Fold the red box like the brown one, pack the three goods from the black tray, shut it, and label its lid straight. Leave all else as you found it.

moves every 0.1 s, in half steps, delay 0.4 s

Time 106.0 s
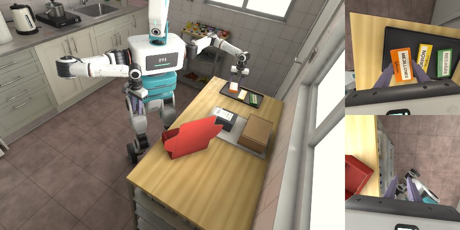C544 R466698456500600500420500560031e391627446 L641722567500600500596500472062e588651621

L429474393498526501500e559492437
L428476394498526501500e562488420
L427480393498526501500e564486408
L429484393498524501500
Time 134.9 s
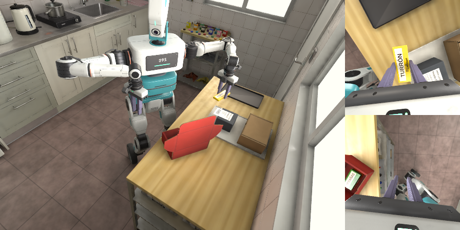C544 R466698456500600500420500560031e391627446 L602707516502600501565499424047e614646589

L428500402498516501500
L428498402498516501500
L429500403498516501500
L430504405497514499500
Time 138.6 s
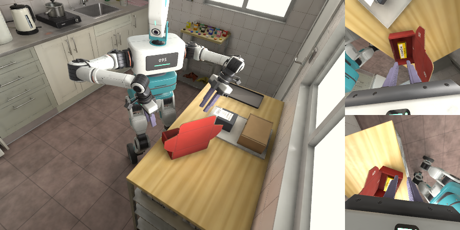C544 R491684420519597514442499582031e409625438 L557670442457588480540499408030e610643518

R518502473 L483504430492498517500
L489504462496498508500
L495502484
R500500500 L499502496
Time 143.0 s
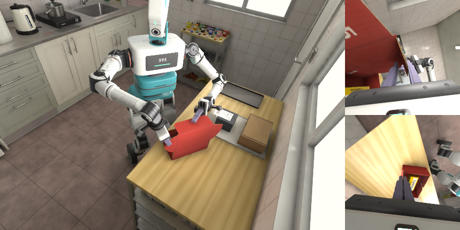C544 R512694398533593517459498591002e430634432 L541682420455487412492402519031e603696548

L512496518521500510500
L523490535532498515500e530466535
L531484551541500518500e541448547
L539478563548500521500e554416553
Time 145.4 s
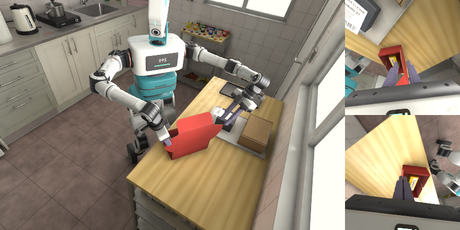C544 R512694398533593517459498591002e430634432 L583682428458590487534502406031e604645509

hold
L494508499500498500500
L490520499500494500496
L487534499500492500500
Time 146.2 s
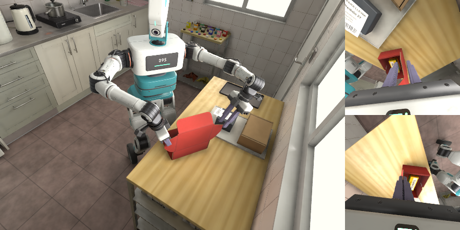C544 R512694398533593517459498591002e430634432 L581686428464593489535502406031e601644507

L496508501500494500496
R502500499500504500500
R502500499497506499500 L499500503500494500496
R499500503497516499500 L497500507500484500500
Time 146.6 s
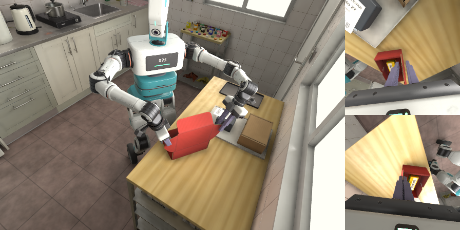C544 R512694398533593517460498591002e430634432 L578694427466593486541501409024e604649510

R498500508500528500500e472484504 L494500509500472500496
R497500514501540502500 L491498511500460500500
R498500516501548502500 L490500514500452500497
R498500518501552502500 L487500513500448500500
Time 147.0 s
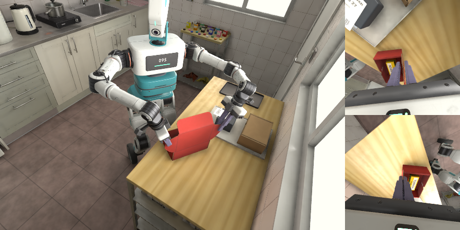C544 R512694398534593515464499593002e429634433 L578694428467593484546501411016e605650511

R500500519501556502500 L484500513500446500497
R503500519501556502500 L482500509501446502500
R504500517501554502500 L484500508503444501500
R505500516501554502500 L483500507502444499500
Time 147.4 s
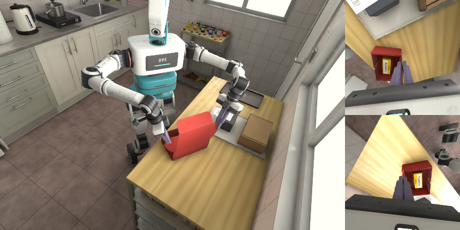C544 R512694401537593503495499600002e421630434 L576694430474593474572501431008e609651518

R507500517500556500500e515462509 L483500507499446498497
R506502520496554498500 L481502508497446499500
R507502522493554497500 L479502509494446499500
R509504521491554494500 L479504509491446497505
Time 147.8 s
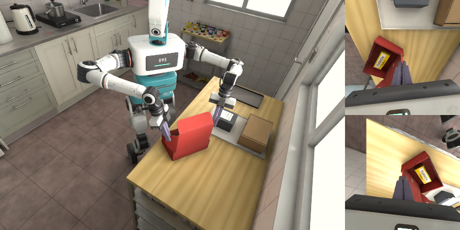C544 R513694405535593488536499593002e417625436 L572694433487593466594501466003e612651521

R509506521490554492500 L478506507486448497500
R509506521489552491500 L478506507484450498500
R508506519488548489500 L480508506483452499500
R503512519481536486500e542482508 L483514511476464497500
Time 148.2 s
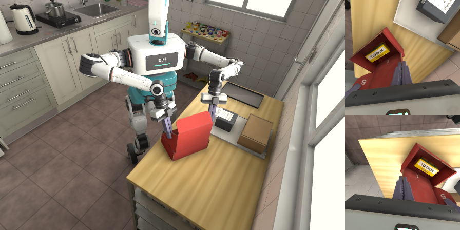C544 R514695410528591470570501571002e421617438 L568695434504591460600499507002e611650520

R497518521475524483500 L485520517470476491500
R489522524467514483500 L487524523466488489500
R488526522463506484500 L489530524462496487500
R489530519460502483500 L491534523460498483500e500534507
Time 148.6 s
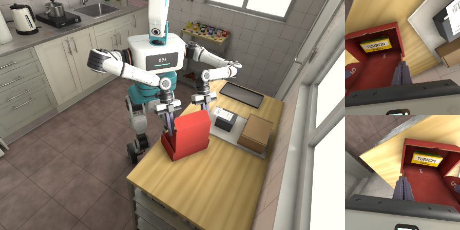C544 R516696414522585452591500541002e431611440 L563696436522585453591500542002e607651514

R490530518463502484500 L490534521463498484505e490508488
R493524512472502487500 L488528515473500489500e479444461
R497518507480502492500 L491524511482500495500e463392440
R499514506485502496500 L496522508488500496500e437376429
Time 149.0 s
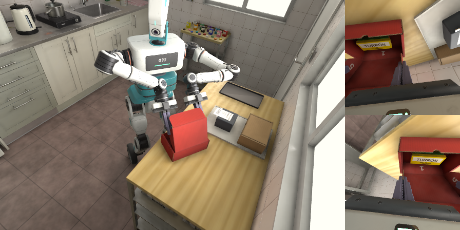C544 R514701420529565430594496535002e439612440 L560701440534565432588504548002e607658515

R498514504485502496500 L498522508487500494500e420400430
R499516503484500494500 L502522506487500494514e414434439
R499516503484500494500 L502522506487500494500e414464446
R499510503487502494500 L501510504488500493500e434486462
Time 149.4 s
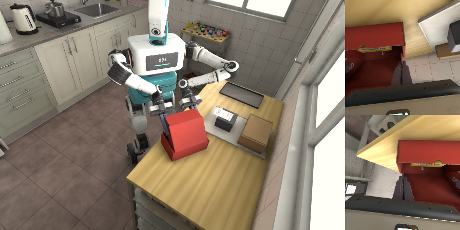C544 R513706423535545418593494536002e452623437 L558706443540545420588506548002e601648506

R499506503 Le467498483
R500502500497500499500 L500502500500498500500
R500500500
hold
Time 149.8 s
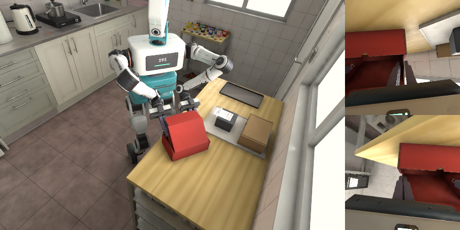C544 R513710424536533413593494536002e460632438 L558710445542533415589507546016e583633492

L498500504
L493496514498500497500
L487494528497498492500
L484492542498494489500e445512474
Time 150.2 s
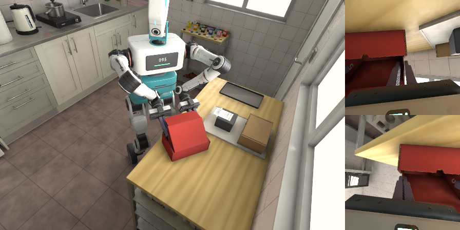C544 R512710424536531412593494536002e462634438 L558710445543531415588507547016e579633490

L494488542498486489500e422492470
L520488530500478493500e444484484
L546490508507474500500e500464507
L563490480518478512500e556430537
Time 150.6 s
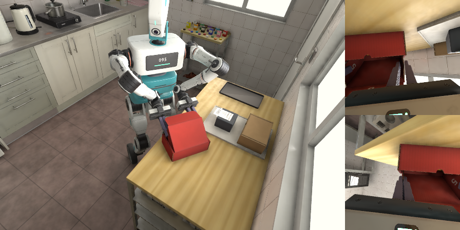C544 R512710424536531412593494536002e462634438 L557709449545529415588504548016e577635489

L566484461528488517534e590412567
L553474458535502513500e607420590
L535460462535520503500e605442601
L518446473534534490500e591460601
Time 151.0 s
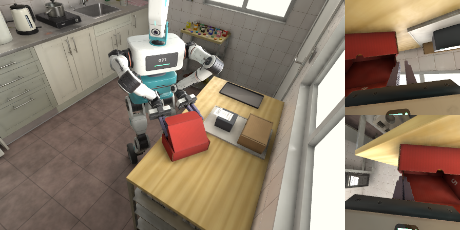C544 R512710424536532412593494536002e462634438 L562707453558531424579500561016e567631486

L502440484534544480500e573476593
L489442491534548475500e555488579
L478452495533548474500e527474559
L461464499533548474500
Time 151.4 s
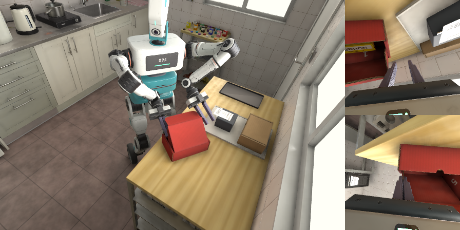C544 R512710424536532412593494536002e462634438 L573700445552552432583489555050e589614504

L446470502533548474500
L441476505535548472500
L438480505535548472500
L437488503533546474500
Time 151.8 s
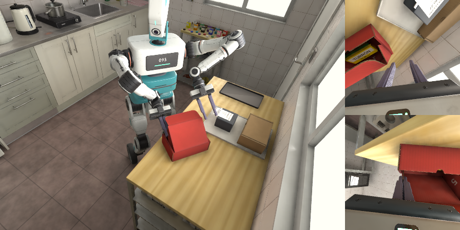C544 R513710424536531412593494536002e462634438 L570688443537562431592463517050e600609521

L439496502533546474500e456470484
L438506500533548474500e455478475
L437512499534548475500e456488467
L440514499532544476500
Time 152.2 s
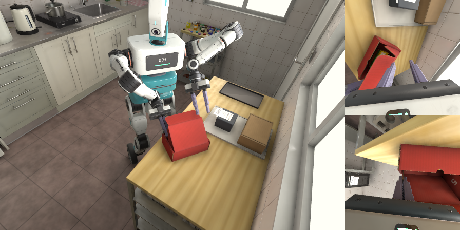C544 R513710424536531412593494536002e462634438 L556683444527573437580447473050e594599524

L452518496526536481500
L472526490517526486500
R500498500499500498514 L488530486510514493500
L499526488503506498500
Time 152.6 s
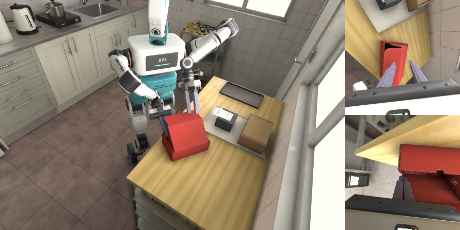C544 R512710424536531412593494536002e462634438 L542684444521583448553446435050e584594518

L503518491
L504510495
hold
hold
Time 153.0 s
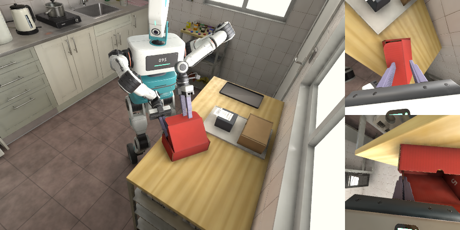C544 R512710424536532412593494536002e462634438 L537690442521587455536450421050e578596510

hold
hold
L500500500
hold
hold
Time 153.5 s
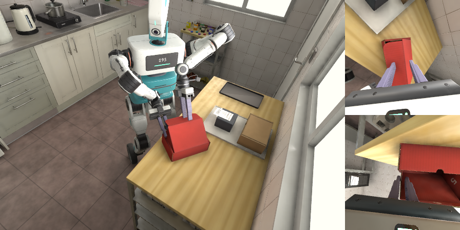C544 R512710424536531412593493536016e462635438 L537691441521587455536450421050e578597509

R498498511498502501500
R491494523495504503500
R483492535491506504500e543516517
R473490539489512505500e573498538
R463490517493520504500e564478539
R456490488501526504500e522470519
R462490453515526504500e462446489
